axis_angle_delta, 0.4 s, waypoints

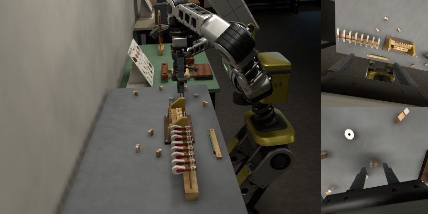R 288 -351 838, 0 0 -100, -20 98 0, 48. L 303 157 1153, 0 0 -100, 0 -100 0, 110. Base. Camera 341 1230 1522, 3 -90 -43, -100 -1 -6

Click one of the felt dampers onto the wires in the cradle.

right position: 0.2 -0.2 -3.8; rotation: 0.32 -0.44 -0.84 0.6
left position: 0.0 0.0 0.0
base: 0.0 0.0 0.0
